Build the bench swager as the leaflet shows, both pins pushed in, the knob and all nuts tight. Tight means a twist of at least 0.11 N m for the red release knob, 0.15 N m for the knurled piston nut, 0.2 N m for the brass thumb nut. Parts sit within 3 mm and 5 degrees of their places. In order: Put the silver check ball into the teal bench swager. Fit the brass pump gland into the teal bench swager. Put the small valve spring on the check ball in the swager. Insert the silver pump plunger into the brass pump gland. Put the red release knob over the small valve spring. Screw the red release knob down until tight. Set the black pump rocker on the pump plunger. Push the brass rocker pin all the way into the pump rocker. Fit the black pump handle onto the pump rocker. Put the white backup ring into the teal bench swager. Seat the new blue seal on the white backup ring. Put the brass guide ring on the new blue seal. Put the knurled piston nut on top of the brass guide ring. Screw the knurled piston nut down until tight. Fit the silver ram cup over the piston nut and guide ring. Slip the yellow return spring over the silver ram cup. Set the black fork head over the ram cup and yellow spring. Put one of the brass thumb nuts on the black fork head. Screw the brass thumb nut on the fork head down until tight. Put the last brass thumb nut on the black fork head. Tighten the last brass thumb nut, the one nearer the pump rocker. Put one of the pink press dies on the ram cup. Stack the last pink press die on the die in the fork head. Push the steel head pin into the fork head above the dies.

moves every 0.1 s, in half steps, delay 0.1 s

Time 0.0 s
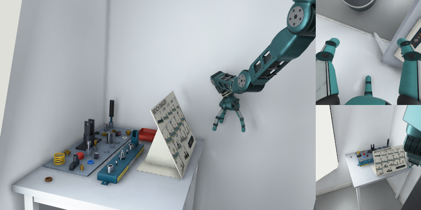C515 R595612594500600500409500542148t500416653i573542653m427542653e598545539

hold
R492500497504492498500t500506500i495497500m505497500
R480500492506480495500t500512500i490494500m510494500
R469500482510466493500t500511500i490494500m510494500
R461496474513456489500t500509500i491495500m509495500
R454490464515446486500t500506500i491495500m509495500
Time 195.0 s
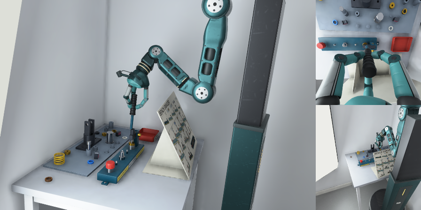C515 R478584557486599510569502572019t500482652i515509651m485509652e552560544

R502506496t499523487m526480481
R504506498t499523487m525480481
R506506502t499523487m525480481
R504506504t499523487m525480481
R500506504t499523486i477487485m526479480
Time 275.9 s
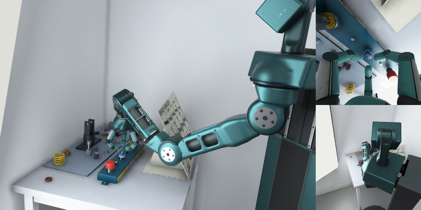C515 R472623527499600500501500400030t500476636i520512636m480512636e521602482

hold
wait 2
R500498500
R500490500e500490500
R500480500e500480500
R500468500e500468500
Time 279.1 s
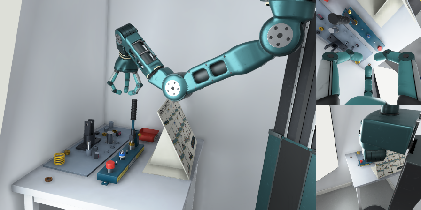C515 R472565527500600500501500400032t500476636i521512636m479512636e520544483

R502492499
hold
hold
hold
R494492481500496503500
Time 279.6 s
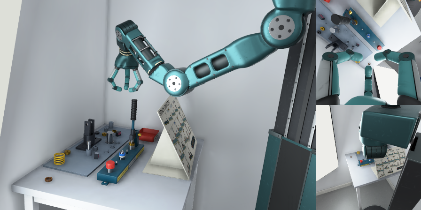C515 R472563527500600500501500400032t500476636i521512636m479512636e520542483

R490484461500490506500
R486478438502486509500
R482474422502482511500
R476468404503478516500
R474464392505476517500
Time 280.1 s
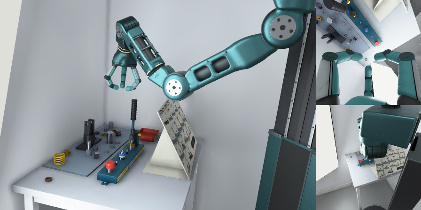C515 R469558515494600501511502401032t500476636i521512636m479512636e520545477

R473460385505474517500
R474460382504472520500
R475458381504472520500
R475458381504474520500
R476458382503474519500
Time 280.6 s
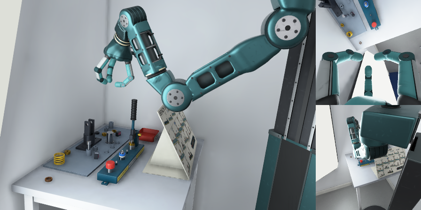C515 R461548486476597502533510406032t500476636i521512636m479512636e518548461

R478458381500474518500
R481456381499476517500
R482456383496478517500
R485456386495478515500
R484458391493478514500
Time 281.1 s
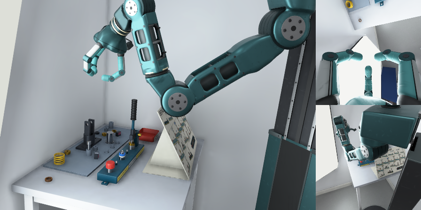C515 R456537455461592496550518415032t500476636i521512636m479512636e516547444

R488462404494482511500
R490468419494484508500
R493476437495488507500
R494480454497490505500
R497488476
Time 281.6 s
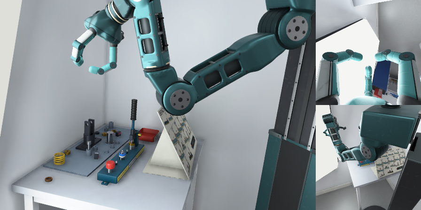C515 R452528432454588486561519423032t500476636i521512636m479512636e514542432

hold
R500500500
hold
hold
B494500500
B482500500
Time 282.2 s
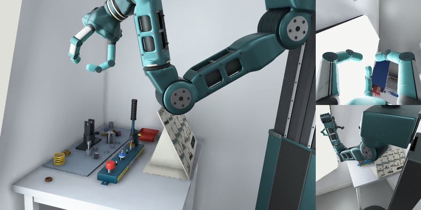C515 R452527428453587484562519424032t500476636i521512636m479512636e514541430

B468500500
R512494505498500501500 B456500499
R514492507 B446500498
B439500498
B435500499
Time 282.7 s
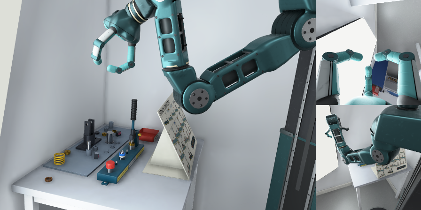C515 R467527435453587484562519424032t500476636i521512636m479512636e529541438

B433500499
B435500499
B439500500
B447500500
B456500500
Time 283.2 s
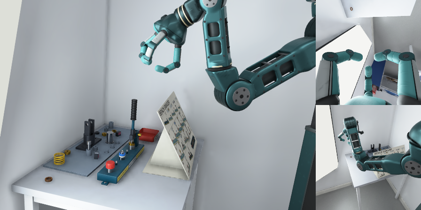C515 R498527450453587484562519424032t500476636i521512636m479512636e559541452

B468500500
B481500500
B493500499
B500500493
B501500483
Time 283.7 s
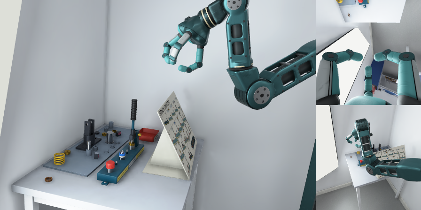C515 R512526457453587484562519424032t500476636i521512636m479512636e573541458

B501500472
R503498506 B500500461
B500500452
B500500443
R499500501 B500500435
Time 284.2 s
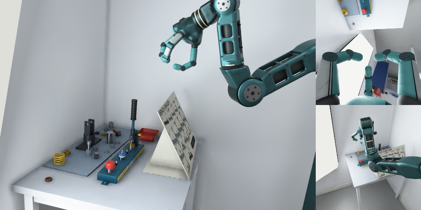C515 R509527473452587489553519418032t500476636i521512636m479512636e570541468

B500500429
B500500423
B500500420
R503498502 B499500417
B499500416
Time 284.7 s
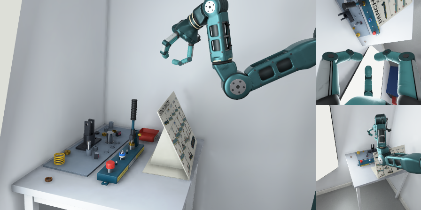C515 R510527512451587502530519407032t500476636i521512636m479512636e569541492

B500500415
R500500500 B500500417
B500500420
B500500425
B500500430
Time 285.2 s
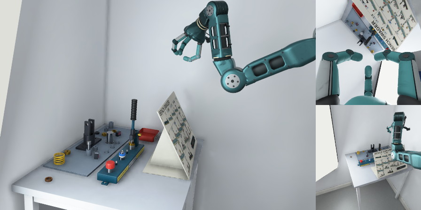C515 R526527555453587516502519402032t500476636i521512636m479512636e575541519

R500500498 B500500438
B500500446
B500500455
R498500498 B500500464
R498500498 B500500474
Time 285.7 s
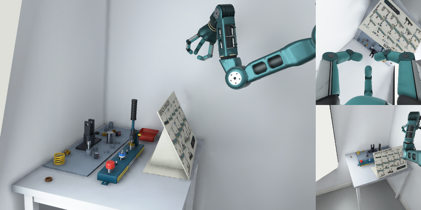C515 R544527583458587526480519404032t500476636i521512636m479512636e585541536

B500500485
R498500496 B502500495
B512500502
B527500506
B543501510
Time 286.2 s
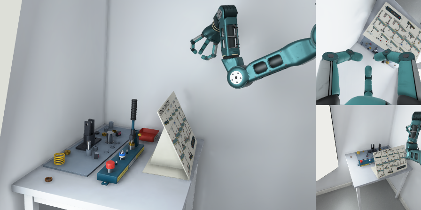C515 R548526588459587528475519405032t500476636i521512636m479512636e586541540

B554501513
B559501512
B557501510
B550501510
B538500507
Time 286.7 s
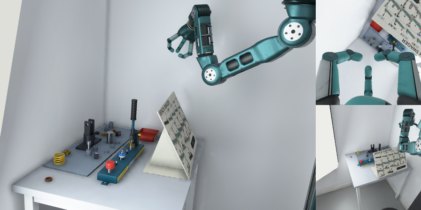C515 R519528597458587526479519404032t500476636i521512636m479512636e560541549

B523500503
hold
hold
hold
hold
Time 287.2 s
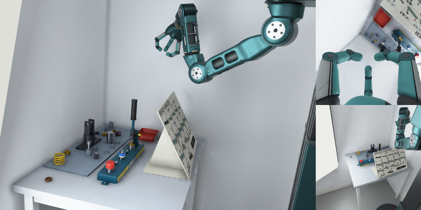C515 R509527600458587526481519404032t500476636i521512636m479512636e550541553

hold
hold
hold
hold
hold
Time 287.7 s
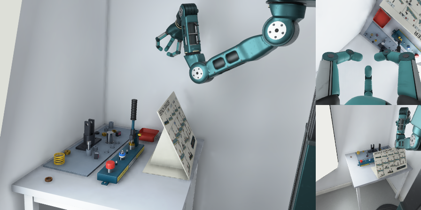C515 R509527600458587526481519404032t500476636i521512636m479512636e550541553

hold
E501500
E513500
E537499
E569499
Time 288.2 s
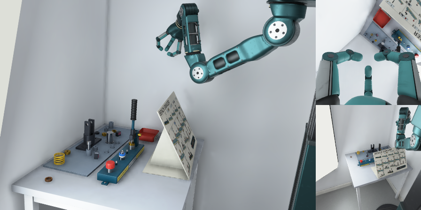C515 R509527599458587526481519404032t500476636i521512636m479512636e550541553

E602499
E630499
E650499
E659499
E659499
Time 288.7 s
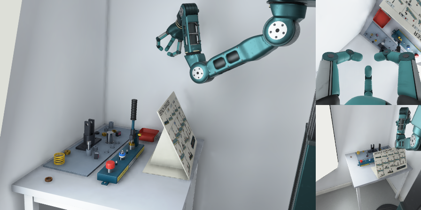C515 R509527599458587526481519404032t500476636i521512636m479512636e550541553

E647499
E627499
E597499
E561500
hold
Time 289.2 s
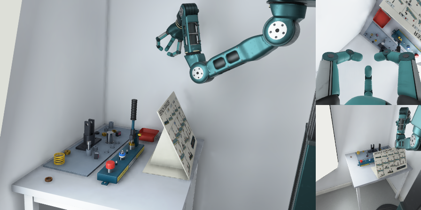C515 R509527599458587526481519404032t500476636i521512636m479512636e550541553

hold
hold
hold
hold
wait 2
B507500499
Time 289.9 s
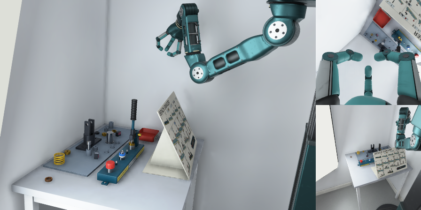C515 R509527599458587526481519404032t500476636i521512636m479512636e550541553

B520500496
B537500493
B550500490
B556499489
B556499489
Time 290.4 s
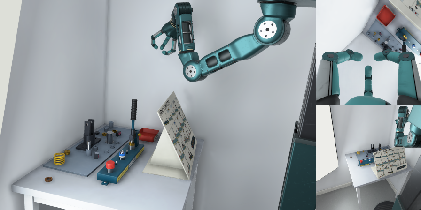C515 R501526606458586527479519404032t500476636i521512636m479512636e539541560

B550500491
B538500495
B522500495
B511500501
B515500515
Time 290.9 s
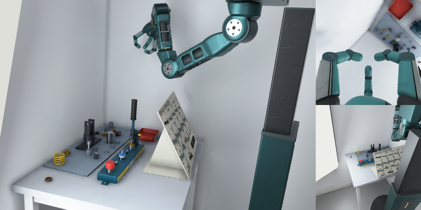C515 R481528621459587527476519405032t500476636i521512636m479512636e521541572

B530501532
R492504500 B545502546
B554503553
B557503554
R492502499 B553502550
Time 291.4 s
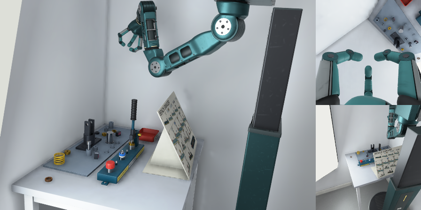C515 R457527614456587523487519403032t500476636i521512636m479512636e500542570

B542502540
B526501526
R516492497
R514494503
hold
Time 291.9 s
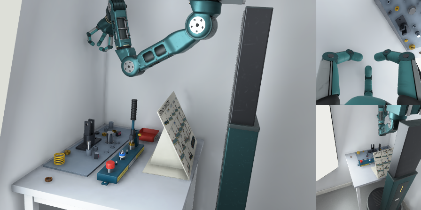C515 R427527603454587517499519402032t500476636i521512636m479512636e477541566

hold
R496502498
hold
hold
hold
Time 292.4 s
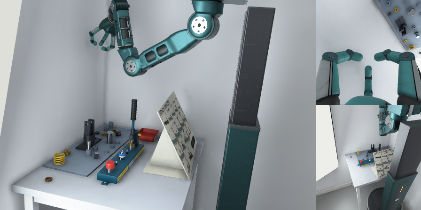C515 R429527604454587517499519402032t500476636i521512636m479512636e478541566

hold
R506520504498500496500t500498500i502501500m498501500
R506544508498500492500
R509568512496500490500
R513582515493502488500
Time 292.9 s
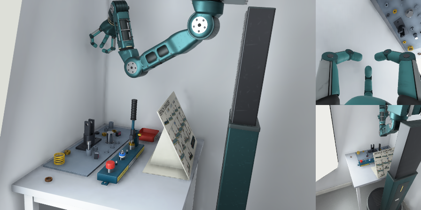C515 R430531605456588516500518402035t500475636i522513636m478513636e479544566

R519602519493502484500
R523614523493502482500
R523622523491502480500
R523626523491502480500
R523628521491502480500
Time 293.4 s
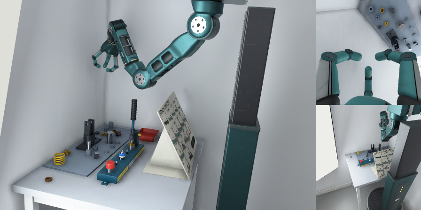C515 R435557610469594511500512401036t500474636i523513637m477513636e490555565

R523628521493502482500
R523626523493504482500
R523626523493504482500
R525626523491502482500
R525626521493502482500
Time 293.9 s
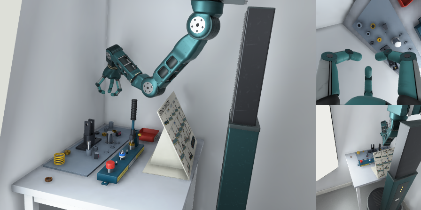C515 R441591615486599504499504400036t500474636i523513637m477513636e499563563

R525622519495502484500
R525618519497502486500
R525604515498500492500
R520588509500498496500
R514570505502498498500
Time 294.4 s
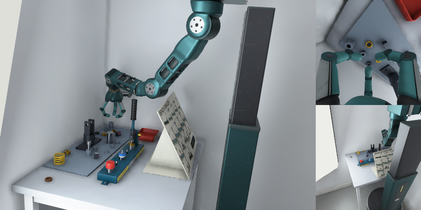C515 R448622620499600499498499400036t500474636i523513637m477513636e502564565

R508552502
R502528500
hold
R500500500
hold
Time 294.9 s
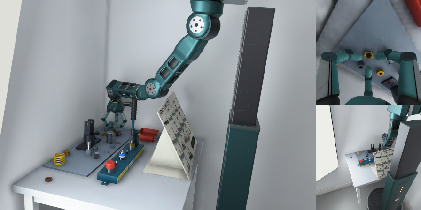C515 R450633621500600499499499400036t500474636i523513637m477513636e503564565

R502502500
R500512498
R500522496
R498528498
R498528500
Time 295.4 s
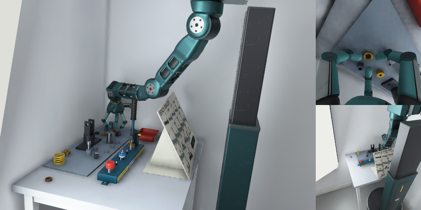C515 R450636620500600499499499400036t500474636i523513637m477513636e502564565

R500524500
R502520498
hold
R500504500
hold
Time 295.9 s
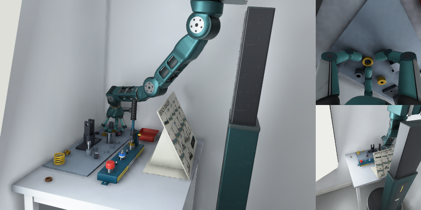C515 R450641620500600499499499400036t500474636i523513636m477513636e501563566

hold
Rt500503500i498499500m502499500
Rt500506500i496498500m504498500
hold
Ri496498500m504498500
Rt500503500i496498500m504498500
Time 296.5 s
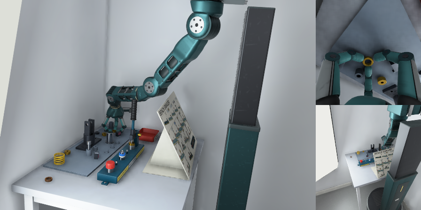C515 R450641620500600500499500400028t500480636i520511636m480511636e501563566

Ri496498500m502499500
Rt500498500i496498500m499500500
Rt500499500i499500500m501499500
Rt500501499i497499498m504498498
Rt500505497i495497496m507496496
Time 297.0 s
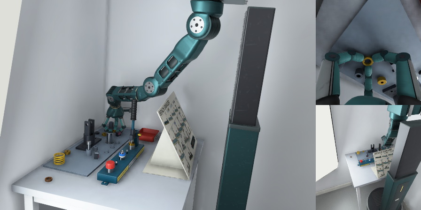C515 R450641620500600500499500400024t500479637i516509637m481511637e501563566

R500498500
R500488500i494497497m506496497
R500478500t500504498
R500472500
R500470500m506496496
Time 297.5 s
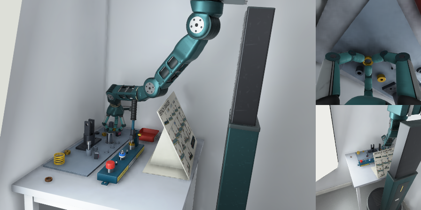C515 R450638620500600500499500400021t500481636i515509636m483510636e502564565

R500480500
R500492500m507496496
Rt500505498i494497496
hold
R500498500
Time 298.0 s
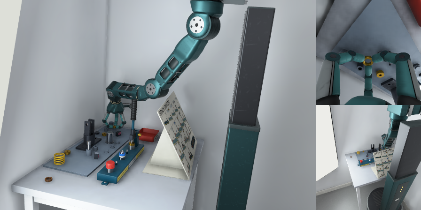C515 R450635620500600500499500400021t500481636i515509636m483510636e503564565

R500490500e502492498
R500474500e502476498
R500458500e502462498
R500448500e502458498
R500450500e502460498
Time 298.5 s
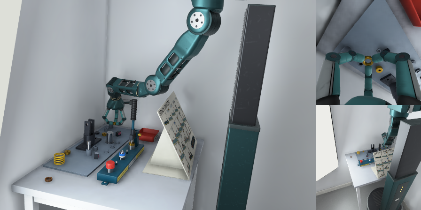C515 R450629620500600500499500400021t500481636i515509636m483510636e503560565

R500458500e502460498
R500460498e502460498
R500460500e500458498
R500464500e500458500
R500474500e498458502
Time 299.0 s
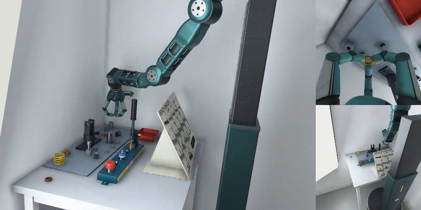C515 R450617620500600500499500400021t500481636i515509636m483510636e503550564

Re498474500
hold
R500500500
hold
hold
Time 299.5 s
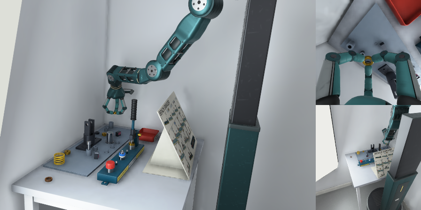C515 R450615620500600500499500400021t500481636i515509636m483510636e503544565

B498500500
B488500500
B472500500
B457500504
B450499509
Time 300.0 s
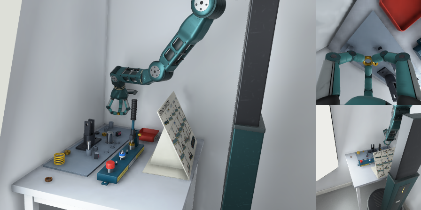C515 R457616621501600499497499400021t500481636i515509636m483510636e508545564

B452499509
B462499507
B479499505
hold
R484508505500500498500
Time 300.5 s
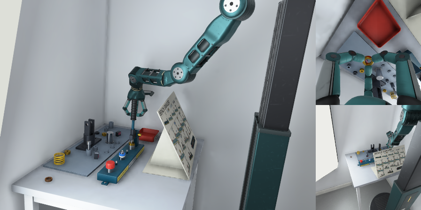C515 R477614613499600500499500400021t500481636i515509636m483510636e528545558

R490506502
hold
R510494498
hold
hold
